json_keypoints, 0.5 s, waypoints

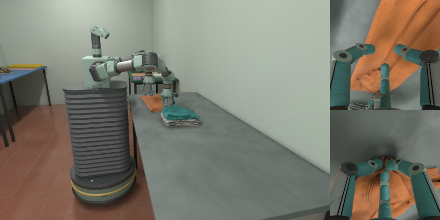R 507 -212 15, 0 0 -100, -100 -1 0, 4, tips 0 -12 144, 7 4 142, -9 4 143. L 406 10 71, 0 0 -100, 49 87 0, 40, tips 0 28 147, 25 -14 147, -24 -14 147. Base. Camera 156 -1557 473, 23 92 -32, 97 -23 2
{"right": {"points": [506.8, -212.5, 134.9, 518.8, -212.2, 14.9, 494.5, -212.5, 14.9], "thumb": [0.0, -12.3, 143.9], "index": [7.4, 4.1, 142.3], "middle": [-8.8, 4.2, 142.9]}, "left": {"points": [405.6, 9.9, 191.4, 420.6, 36.4, 71.5, 391.3, -15.9, 71.3], "thumb": [0.0, 27.9, 146.8], "index": [24.5, -14.3, 146.9], "middle": [-24.0, -13.9, 146.7]}, "base": [0.0, 0.0, 0.000]}

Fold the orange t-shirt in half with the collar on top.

{"right": {"points": [511.7, -218.6, 141.6, 521.9, -211.7, 21.3, 491.6, -212.3, 22.5], "thumb": [0.0, 5.8, 133.2], "index": [-14.6, -9.0, 125.1], "middle": [14.0, -7.9, 125.6]}, "left": {"points": [405.4, -12.9, 191.1, 420.4, 13.6, 71.2, 391.1, -38.8, 71.0], "thumb": [0.0, 28.0, 146.8], "index": [24.6, -14.4, 146.9], "middle": [-23.6, -13.5, 146.6]}, "base": [0.1, 0.0, 0.000]}
